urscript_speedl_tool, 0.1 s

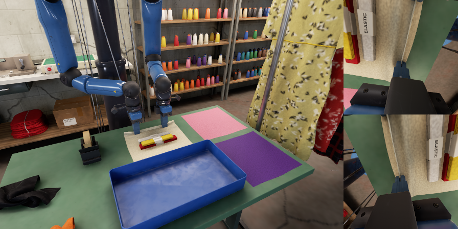R -181 535 786, 1 100 0, 42 0 -91, 2. L -44 535 848, 0 100 0, -42 0 91, 2. Base. Camera 548, 0 49 87, 100 1 0

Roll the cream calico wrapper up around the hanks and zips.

speedl(in_tool([0.002, 0.006, -0.070, 0.00, 0.00, 0.00]), a=5) # right
rq_move(247) # right
speedl(in_tool([0.002, -0.012, -0.070, 0.00, 0.00, 0.00]), a=5) # left
rq_move(247) # left
set_base([0.000, 0.000, 0.00])
